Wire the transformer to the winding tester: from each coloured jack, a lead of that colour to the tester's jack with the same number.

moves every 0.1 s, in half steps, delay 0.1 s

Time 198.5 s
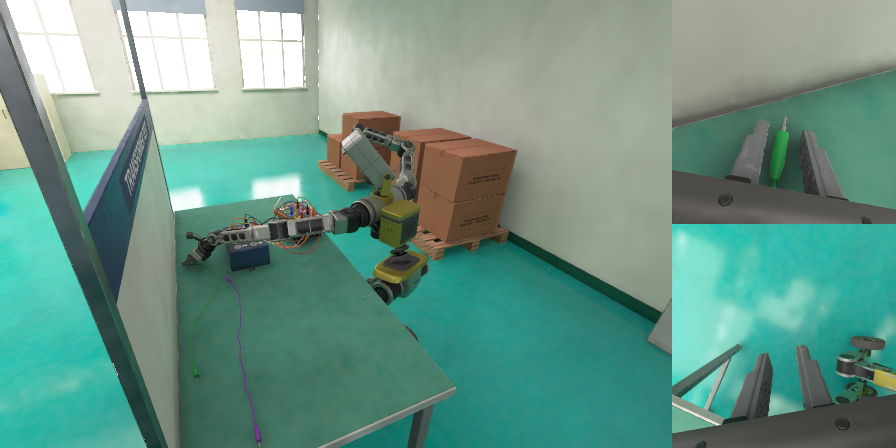C527 R538651742509598518588500453025e599620715 L335712564424564510513500599031e445660546

L502486500
L514480499
L526476495
L520484497
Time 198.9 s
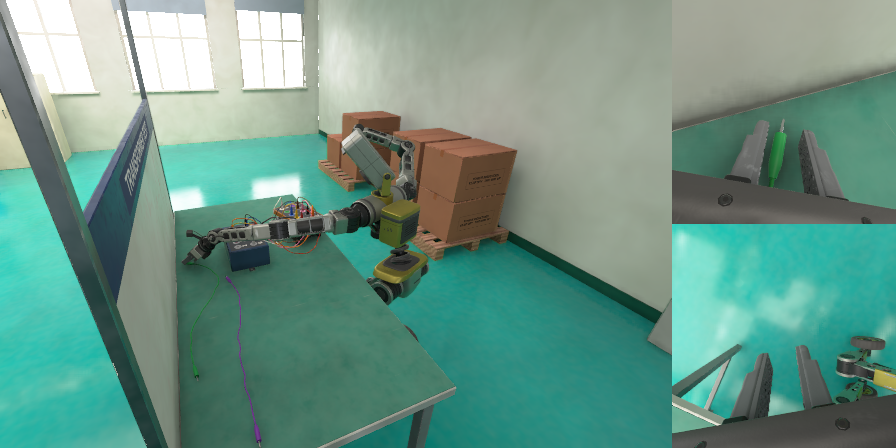C527 R538651742509598518588500453025e599620715 L336709564424564510513500599031e446658543

hold
hold
L500500500
L500500500500500500492
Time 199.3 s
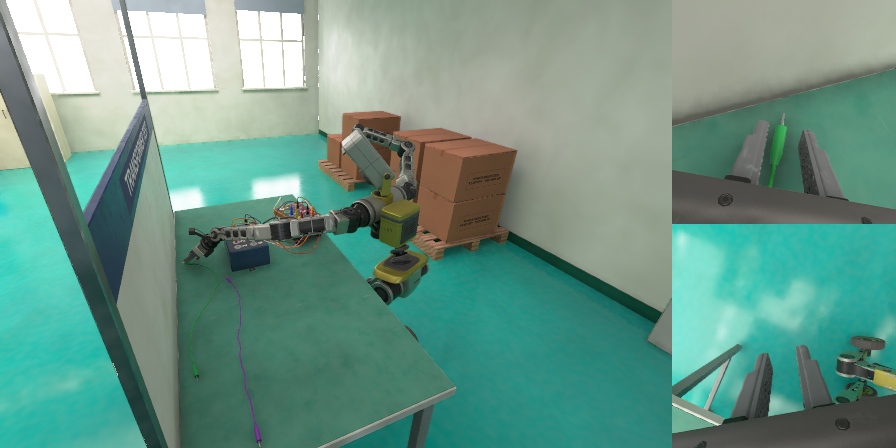C527 R538651742509598518588500453025e599620715 L338707564424564510513500599031e448656539

L498510500500504500500
L494520500
L496524500500504500500
L498520502
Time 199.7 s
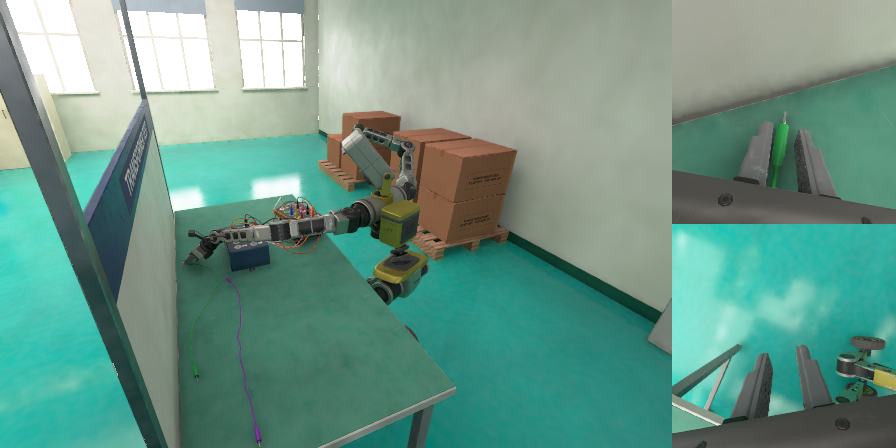C527 R538651742509598518588500453025e599620715 L338709564424564512515500599023e448657540

L500514500
L500510500
hold
hold
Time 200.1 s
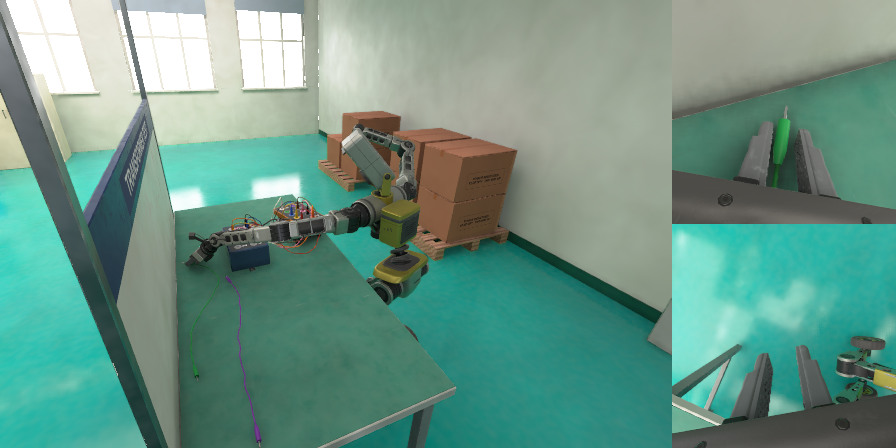C527 R538651742509598518588500453025e599620715 L337712564424564513516500599023e447659541

hold
L500502500500500500478
hold
hold
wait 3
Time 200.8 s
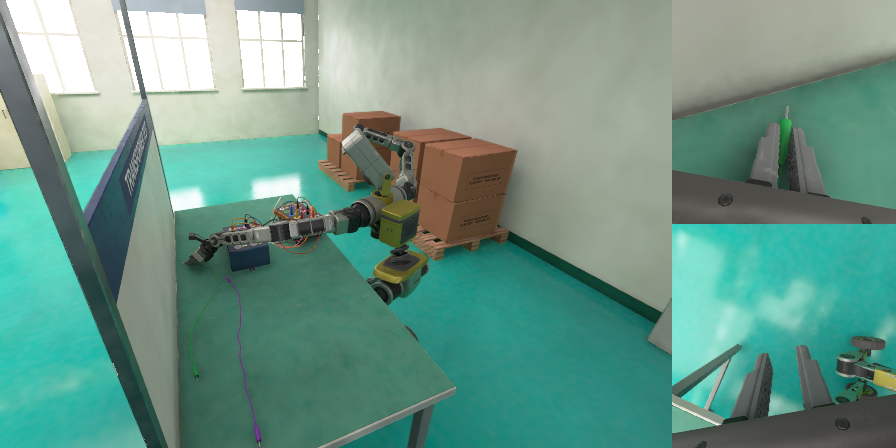C527 R538651742509598518588500453025e599620715 L337712564424564512516500599010e447659541

L500470502496496500500
L504436502492492500500
L518402503492490502500
L532388504494488502500
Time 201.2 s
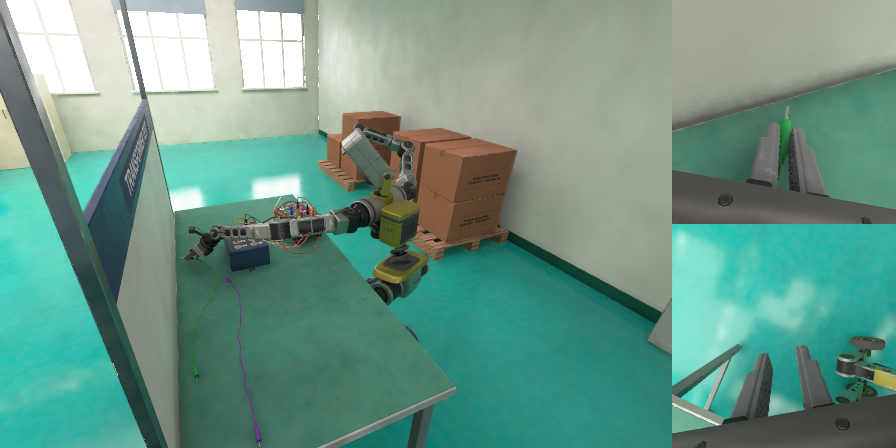C527 R538651742509598518588500453025e599620715 L338703564424564507512504599010e448656540

L542382504498486500500
L548382505500486500500
L550382507502486502500e521476473
L550382507502488502500e515476483
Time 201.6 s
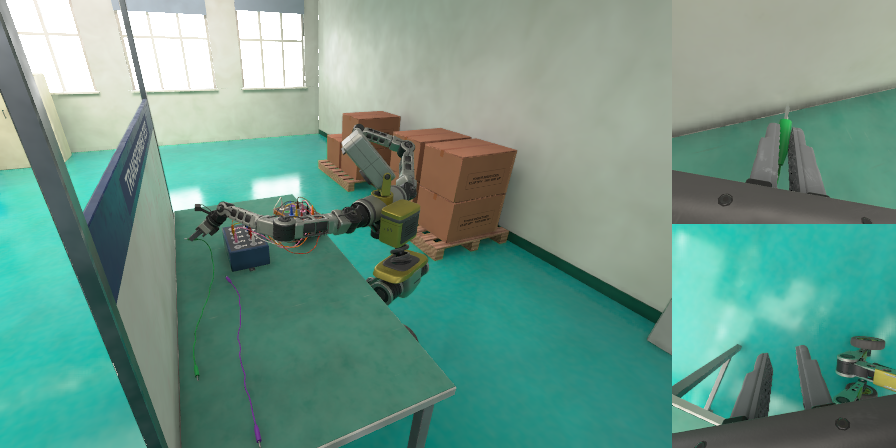C527 R538651742509598518588500453025e599620715 L348678565423563499503505600010e452651532

L552382507502488502500
L552384507502486500500
L550384509500486502500
L549382511500488502500
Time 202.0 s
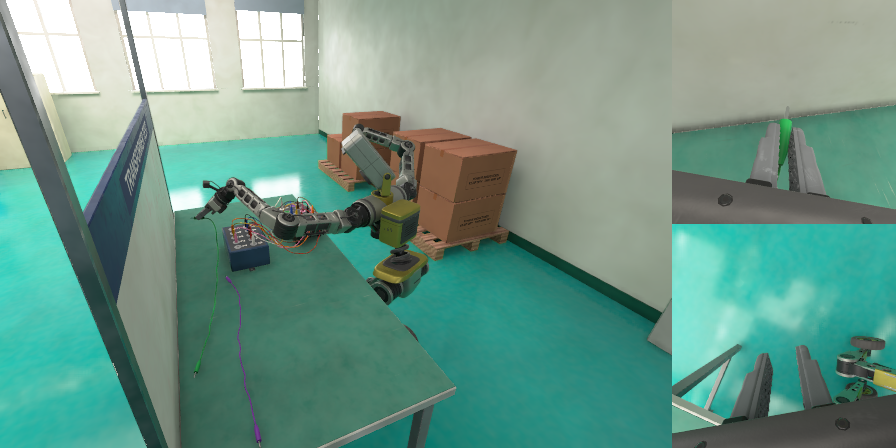C527 R538651742509598518588500453025e599620715 L358653566422562492493503600010e455646529

L552382509502488502500
L552382507502488502500e505444522
L550382507502488502500
L550384507502488504500
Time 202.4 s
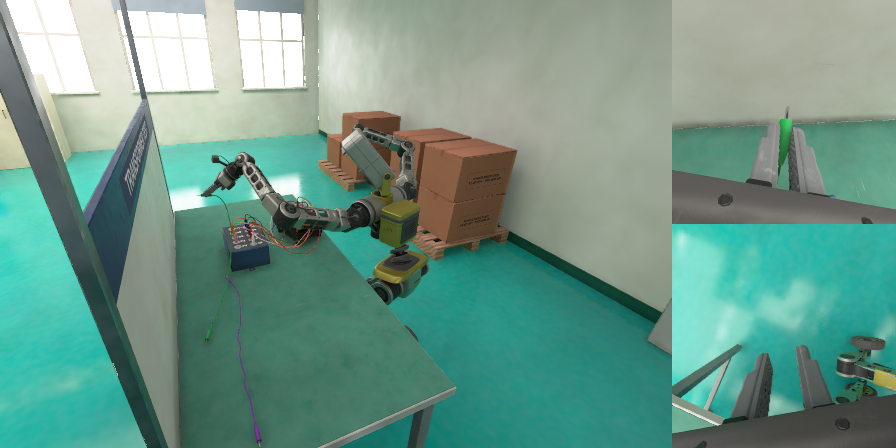C527 R538651742509598518588500453025e599620715 L369628568422561486484502599010e455637533

L554390507510488503500
L558400503518488501500
L552436501532490496500
L540478498542494494500
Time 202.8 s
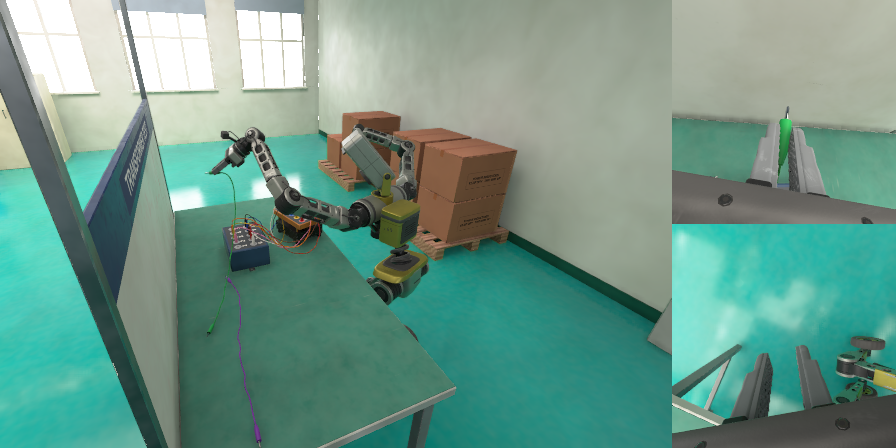C527 R538651742509598518588500453025e599620715 L380608569422561484476495597010e457625540

L528510494546498492500
L522526493545500490500e506528462
L518538495545500488500
L514544495545502488500
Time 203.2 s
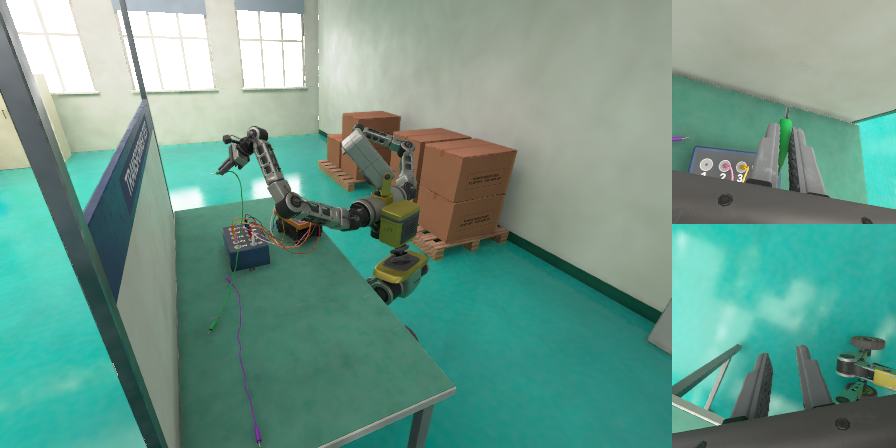C527 R538651742509598518588500453025e599620715 L387608568427568505472463588010e459627535

L512550493543502488500
L510552493543502486500
L510552495543502486500
L510552495543504486500
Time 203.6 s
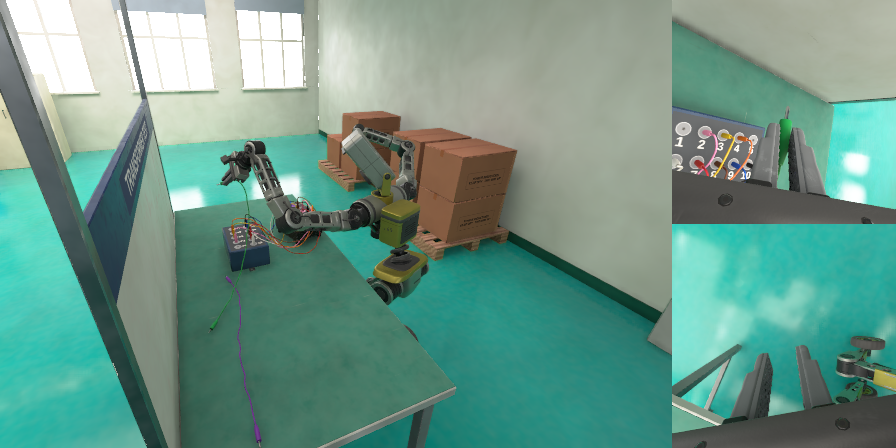C527 R538651742509598518588500453025e600620715 L390617566432569525469442575010e459639526

L510554493543504484500
L510554493541504484500
L510554493541502482500
L510556493539502480500
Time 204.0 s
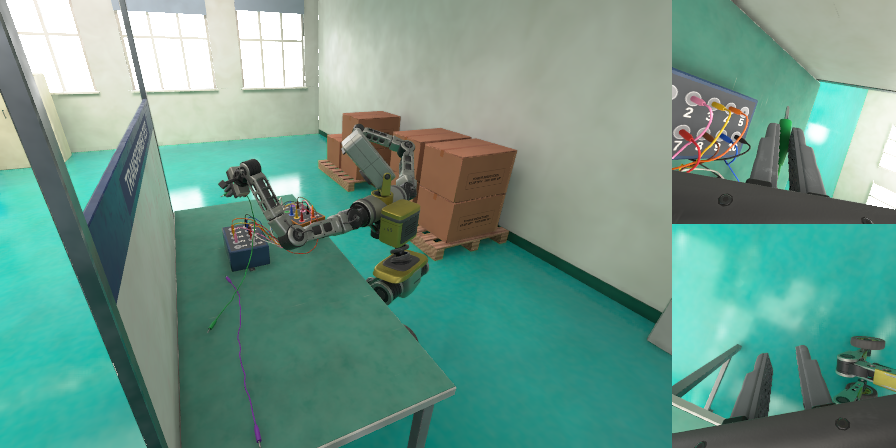C527 R538651742509598518588500453025e600620715 L392630565441563551462423552010e462652519

L510558493539504476500
L510558493538504472500
L508558492532504468500
L508556494526504463500
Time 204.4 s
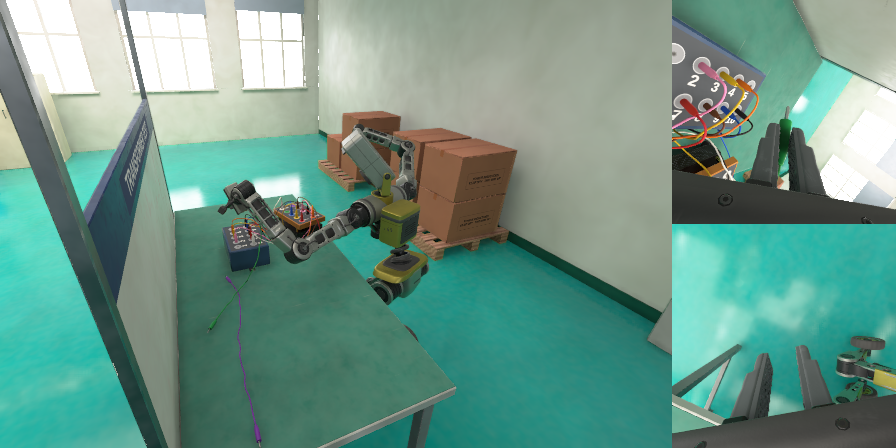C527 R538651742509598518588500453025e600620715 L395642563454556569448420530010e467664514

L508554494520506459500
L506550494512506457500
L504540496500506456500
L504532498492506458500
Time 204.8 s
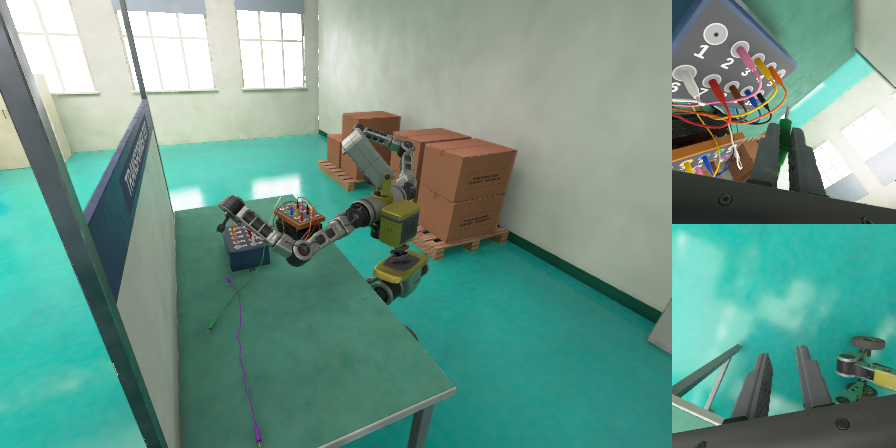C527 R538651742509598518588500453025e600620715 L396652562471556577429433522010e468666513

L502524500488506461500
L500522500484504463500
L500520500482504463500
L500522500482506463500
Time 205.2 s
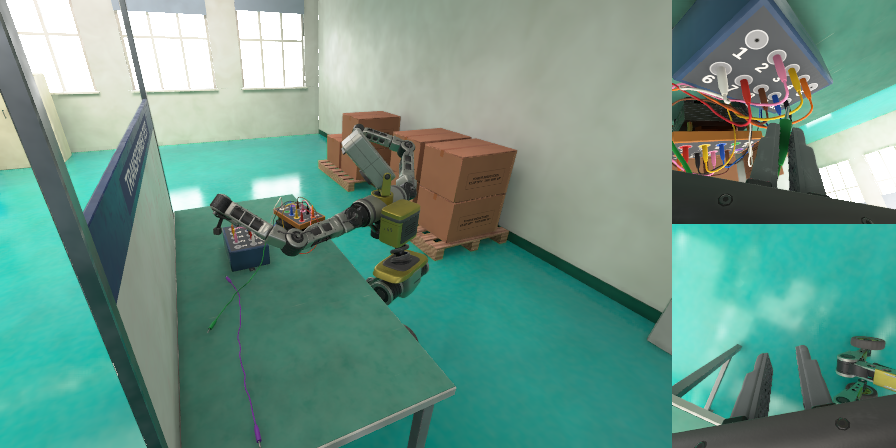C527 R538651742509598518588500453025e600620715 L396659562496569572413462531010e463657518

L498528500482506463500
L500536500482506465500
L500552500484504471500
L500566498487504477500
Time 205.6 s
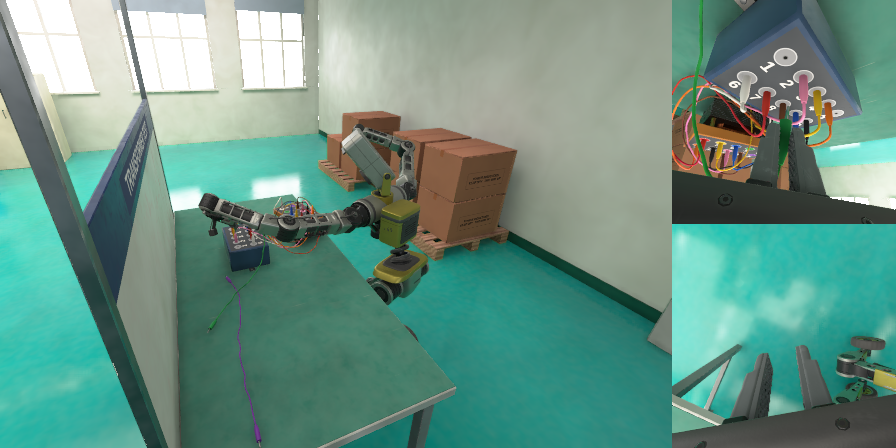C527 R538651742509598518588500453025e600620715 L396665562518576562408491538010e455648528

L500566498493502488500
L500552500
L500528500
hold
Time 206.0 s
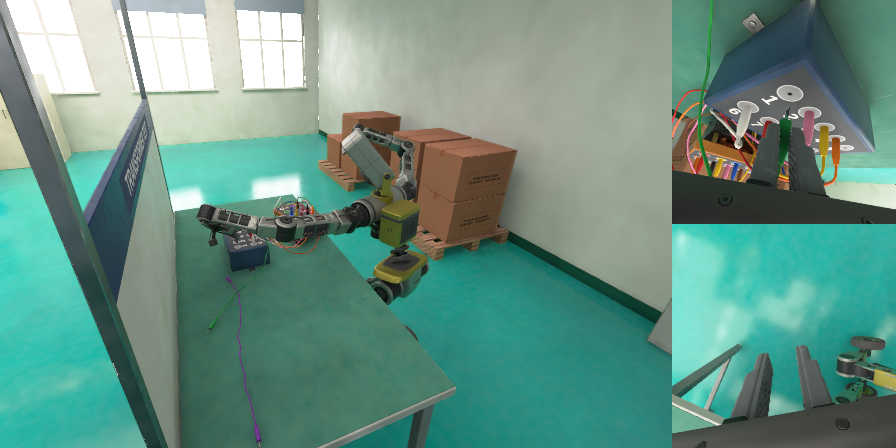C527 R538651742509598518588500453025e600620715 L396678562525577559408500539010e453650531

hold
hold
L500506498
L500514498
L500516498
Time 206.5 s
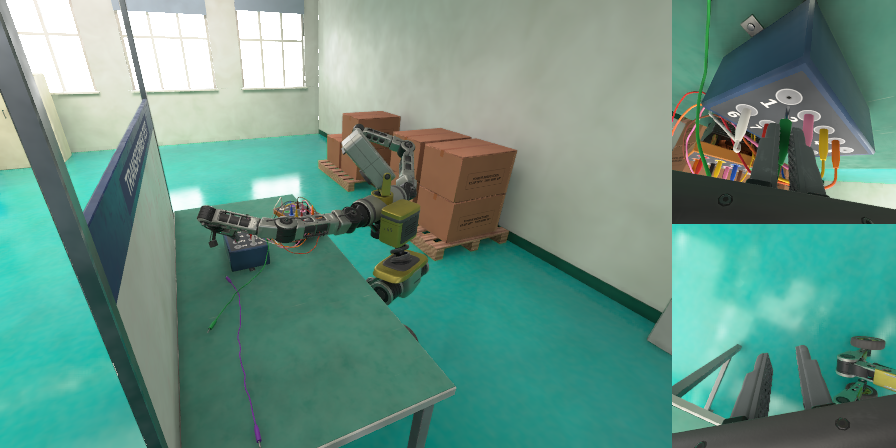C527 R538651742509598518588500453025e600620715 L396679562525577559408500539010e453651530

L500512498
L500510500
L500510500
L498512500
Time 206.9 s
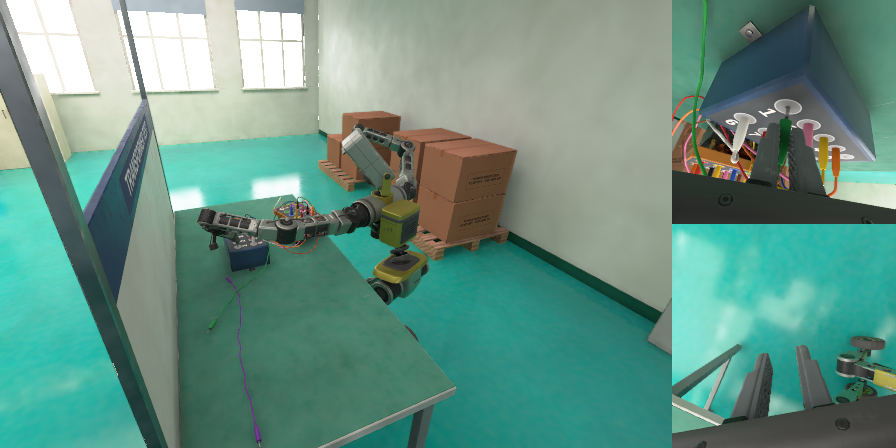C527 R538651742509598518588500453025e600620715 L396682561525577559408500539010e454652530

L498512500
hold
hold
hold
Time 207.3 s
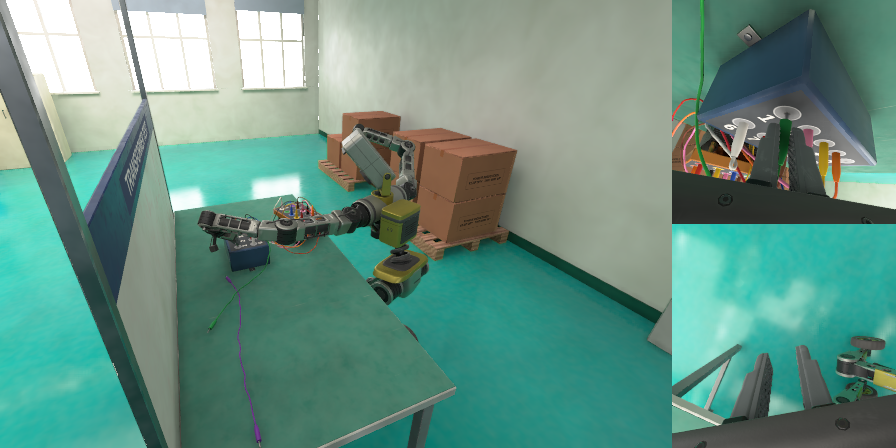C527 R538651742509598518588500453025e600620715 L396683561525577559408500539010e454652530

L498510498
L498516496498500502500
L498524494496500502500
L498530494494498502500
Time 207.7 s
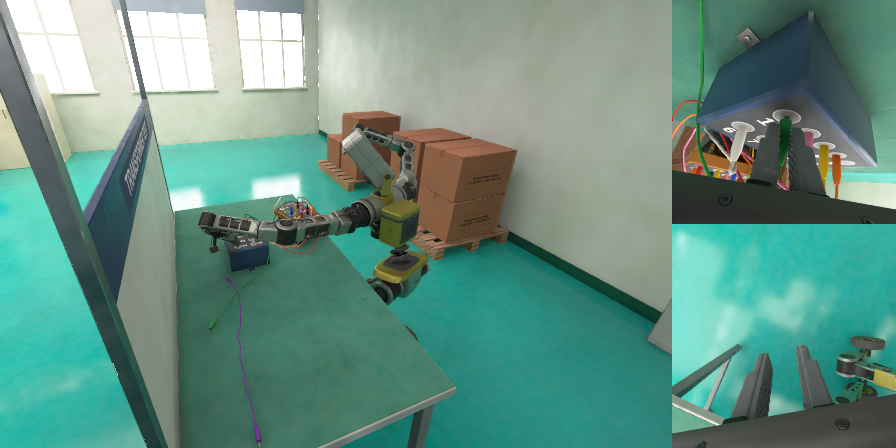C527 R538651742509598518588500453025e600620715 L396684561525577559408499539010e454653529

L496532494
L496528492492500500500
hold
R496500498500500498500
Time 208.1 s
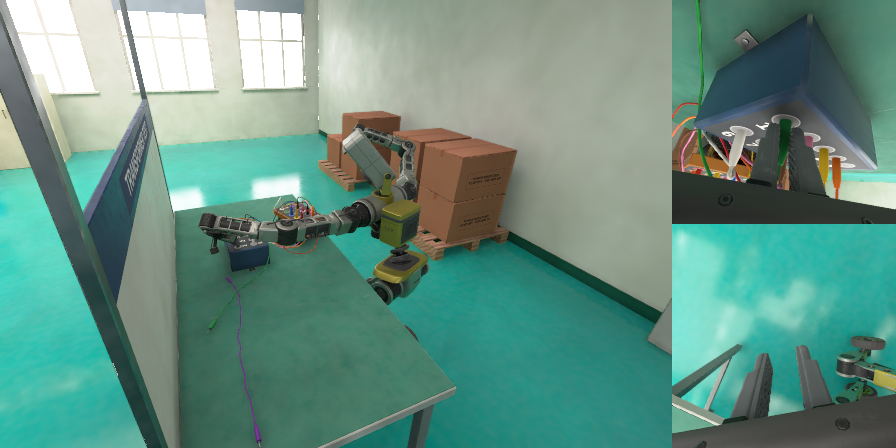C527 R539652742509598518588501453025e600620715 L396685561524577559408499539010e454653529

hold
hold
L498518494494498500500
L498508496496498498500
L498502498498498498500
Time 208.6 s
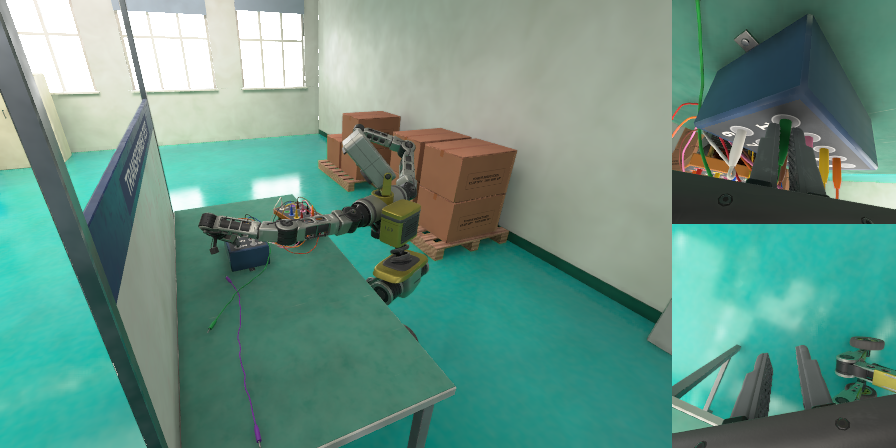C527 R539652742510598518588500453025e599620715 L396685561524577559408499539010e454653529

R498498500 L500498498
L500496498
L500496498500500500500
hold
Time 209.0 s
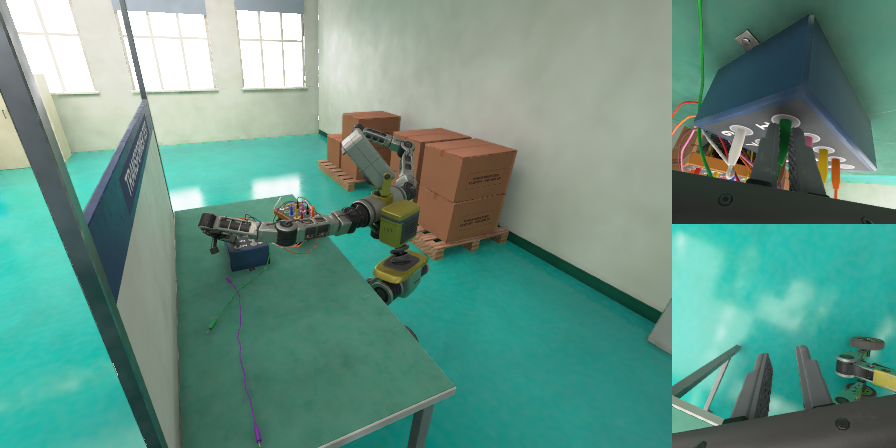C527 R538652742510598518588500453025e599620715 L396685561525577559408500539010e454653529

hold
L500496500500500500514
L500498502
hold
L500496500
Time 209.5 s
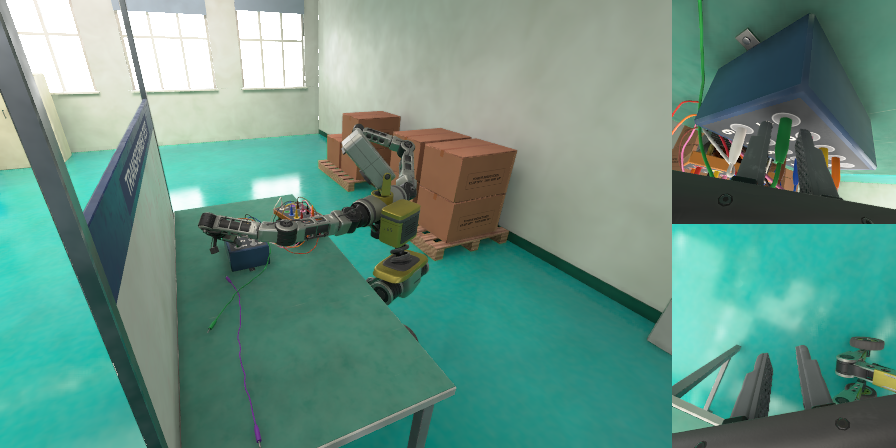C527 R538651742510598518588500453025e599619715 L396685561525577559408500539024e454653529

L498472498
L496448494498500500500
L491448479486500503500
L488466463474500507500e495464524
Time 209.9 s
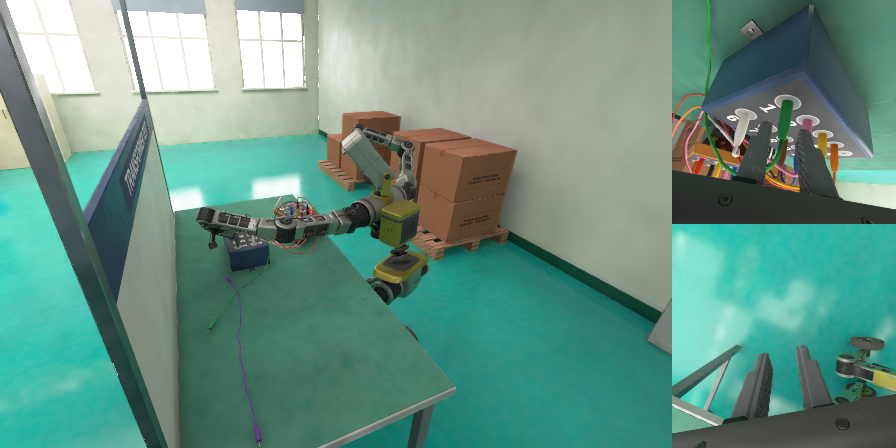C527 R538651742510598518588500453025e599620715 L396678560525578558408500539024e453651531

L484490455467498510500e497470512
L484508453465498510500e502482504
L484520453465500510500
L484524455465500510500
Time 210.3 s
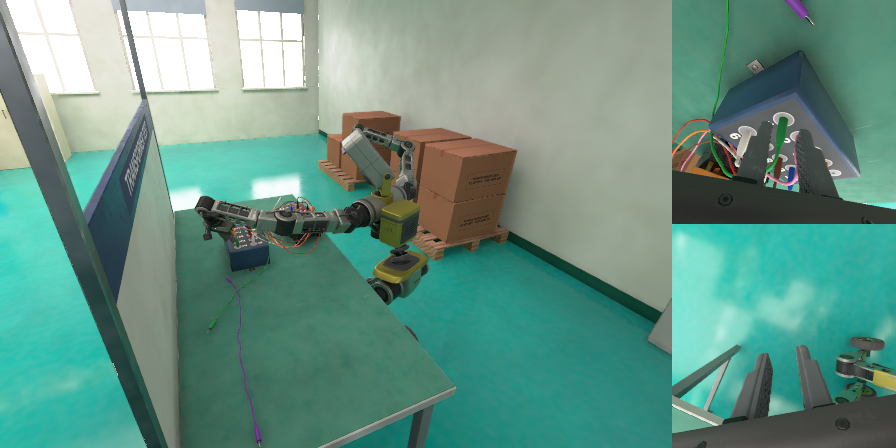C527 R538652742510598518588500453025e599620715 L393677551518591538407503537024e452645534

L484526455463498512500
L484526455463498512500
L484528455465498512500
L484530455465498510500
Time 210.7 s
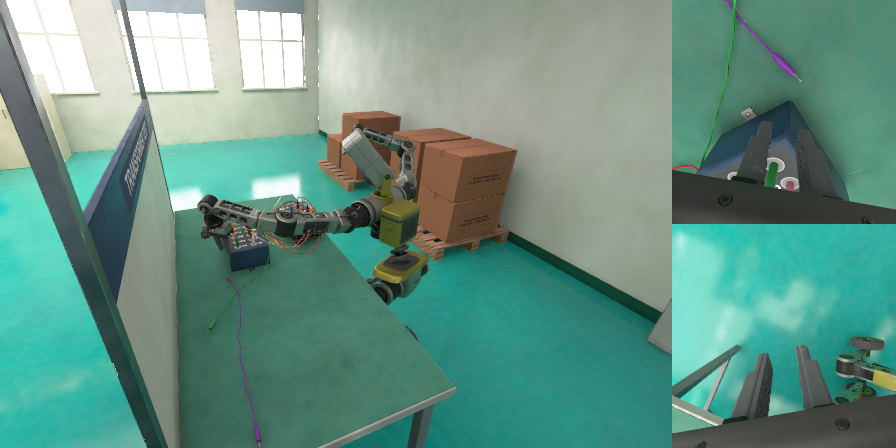C527 R538651742510598518588500453025e599620715 L389682541510599512407505535024e453646532

L486530453465498510500
L489528451465500512500
L491528449465500512500
L493528450465498512500
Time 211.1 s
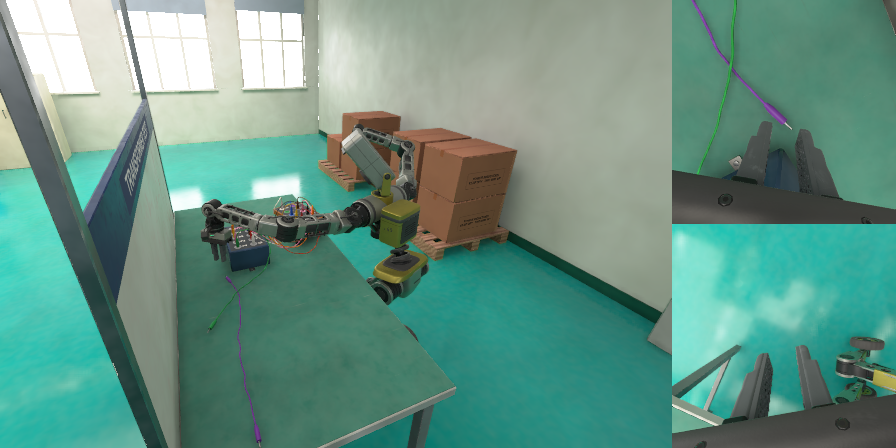C527 R538651742510598518588500453025e599620715 L387688531502599487406506533024e455648529

L495530446465498512500
L499528442465498512500
L503526438465498512500
L507524436465498512500
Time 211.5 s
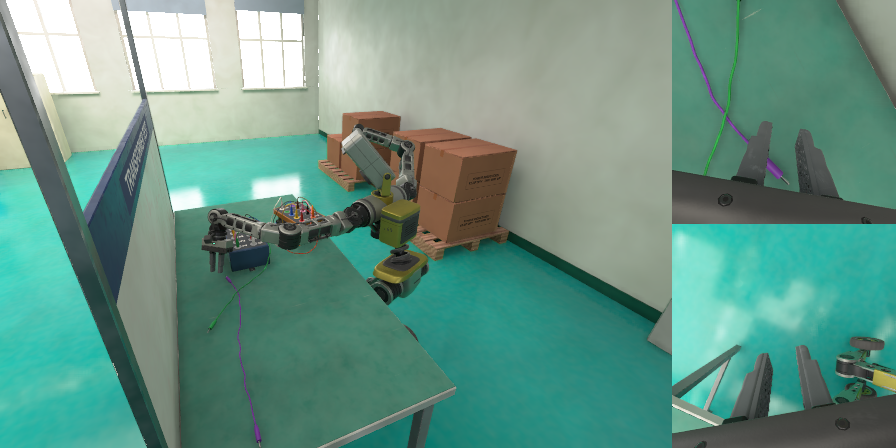C527 R538651742510598518588500453025e599620715 L386694519493592462405506530024e458654524

L514522431465498512500
L520520423465498512500
L529520415467496514500
L535518410467496514500
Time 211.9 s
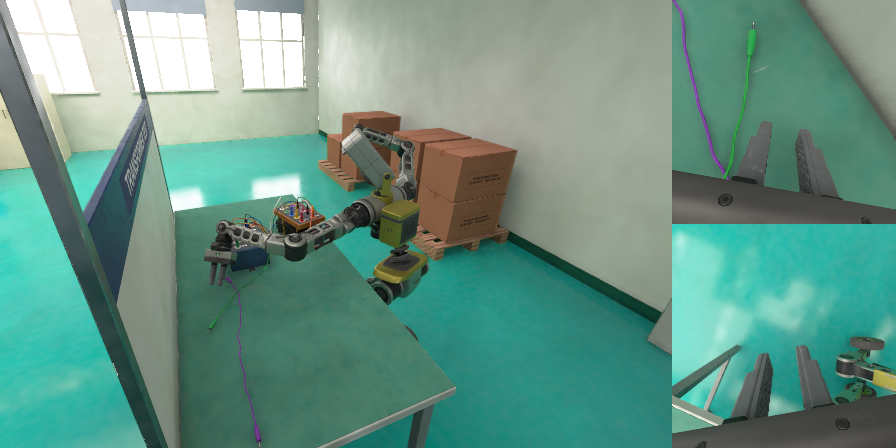C527 R538652742510598518588500453025e599620715 L388698506487581442404505528024e464662517

L537516410467498512500
L534514418469498512500e550540471
L525510437477498509500
L516506457486500507500
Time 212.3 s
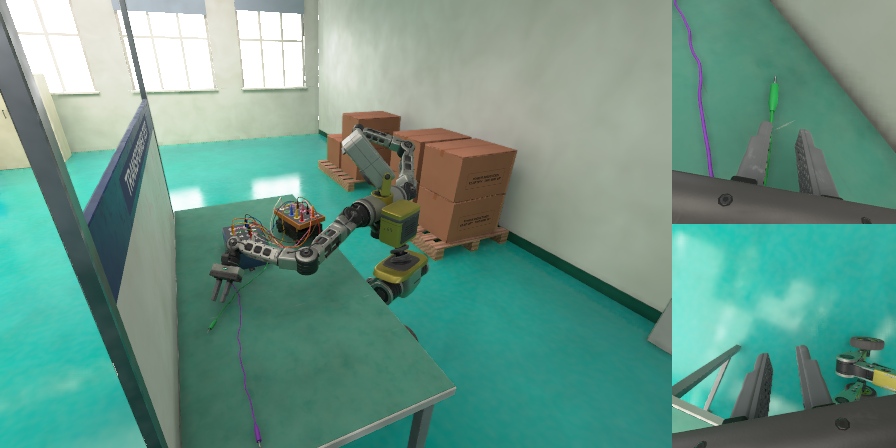C527 R538652742510598518588500453025e599620715 L397702485481562424403501525024e476671509

L509502478492500504500
L504502492
hold
hold
L497506482500496500497
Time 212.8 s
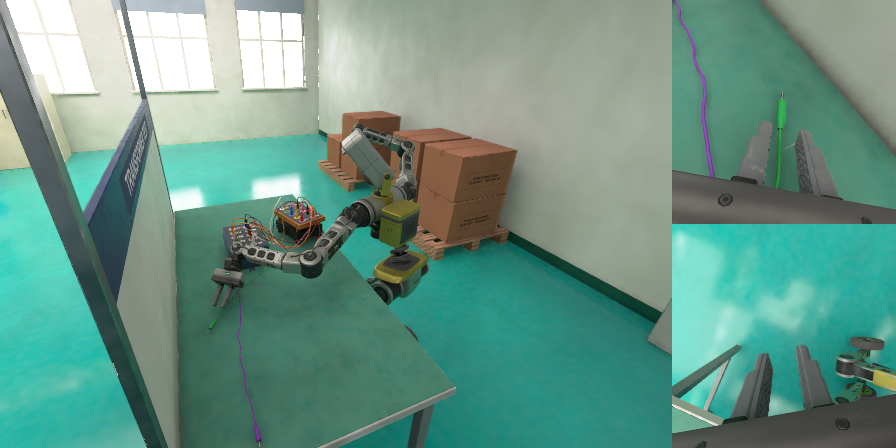C527 R538652742510598518588500453025e599620715 L398703481480557421403500525024e479673507

L492512460500492500500
L487522443500488500500
L487526441500486500500
L490528459
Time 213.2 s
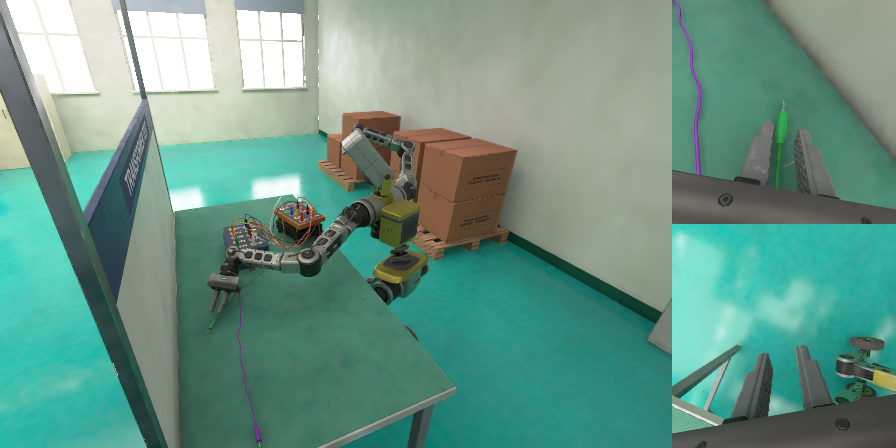C527 R538651742510598518588500453025e599620715 L397705474484557420402500519021e477672508

L495530484e494502506
L500526498500500500500e496510504
L500518500e498504502
hold
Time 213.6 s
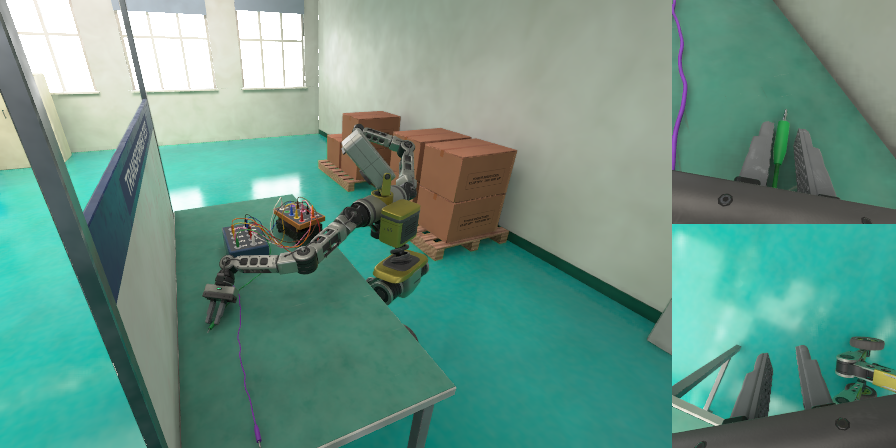C527 R538651742510598518588500453025e599619715 L396711469487557419401500515021e474671510

hold
hold
L500502500500500500479
hold
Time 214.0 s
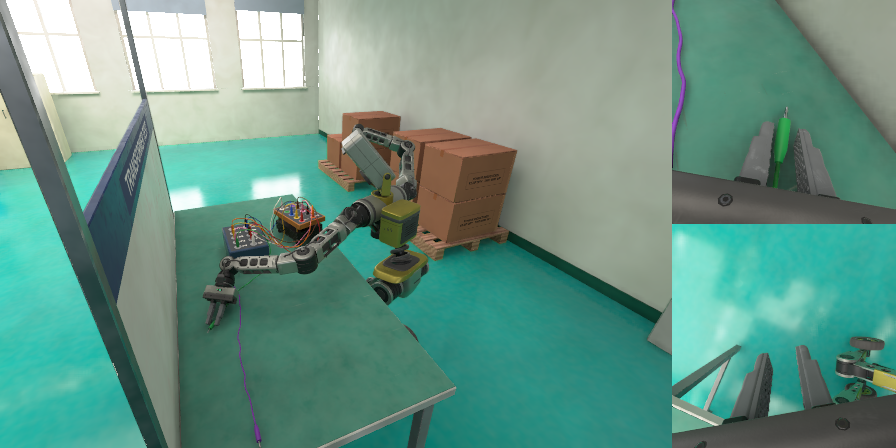C527 R538652742510598518588500453025e599620715 L396712469487557419401500515021e474671510

hold
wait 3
L499472510504500506500
L499438524507498512500
L496406536513496525500
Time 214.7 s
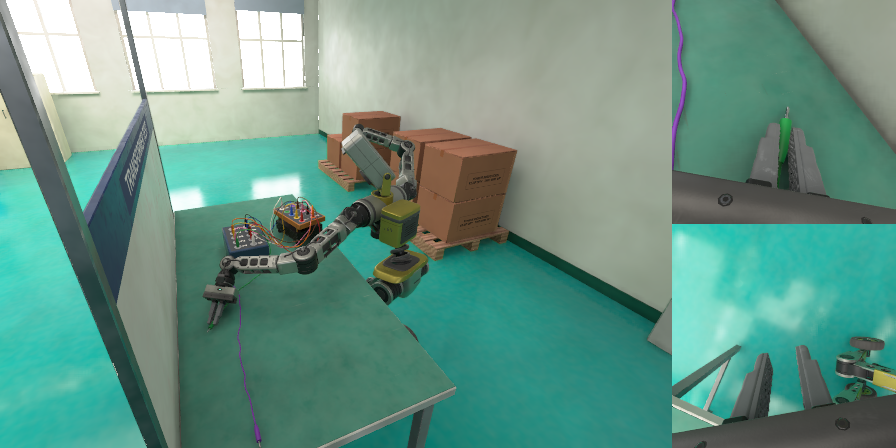C527 R538652742510598518588500453025e599620715 L395710469486558419401498515010e475671509

L492388546518494537500e510512497
L491382548522492543500e502512502
L489382550524492545500
L489382550526492545500
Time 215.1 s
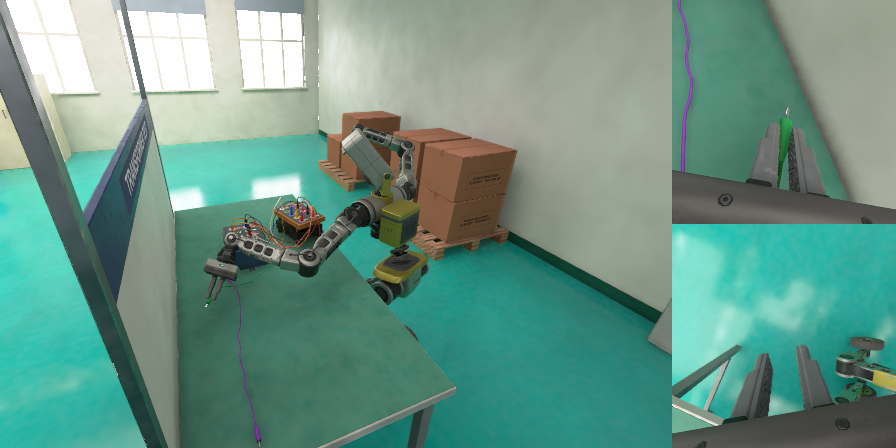C527 R538651742510598518588500453025e599619715 L394688478475563427404473510010e477673509

L487382551528492546500
L487384551530492546500
L487384551530492544500
L487384549532492542500
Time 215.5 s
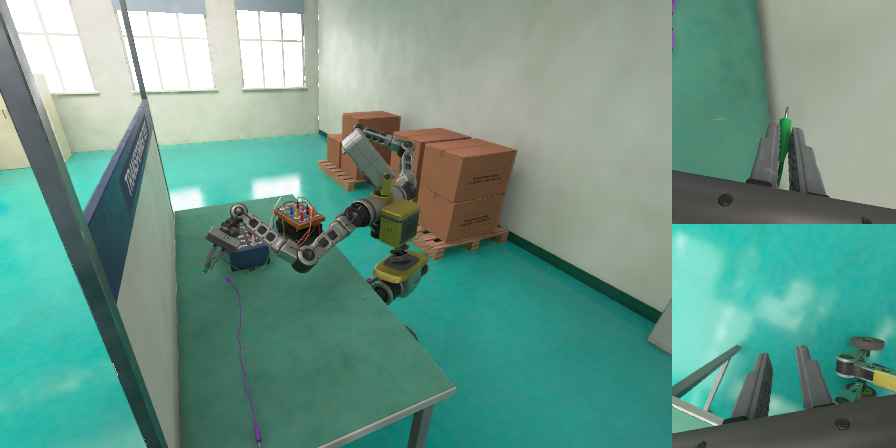C527 R538652742510598518588500453025e599619715 L392663489457565438419442496010e473669511

L487384549532492542500
L487384549534492540500
L487384549534492540500
L489384549536494540500
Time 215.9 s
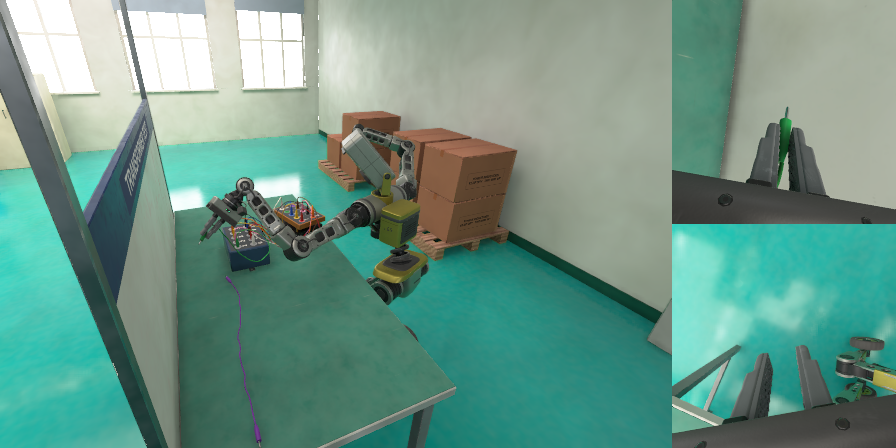C527 R538652742510598518588500453025e599619715 L390641498442563449438425478010e466660515

L489384549536494538500
L487384549536494536500e484432531
L487384551538494536500e490428532
L489382549540496536500e494432536
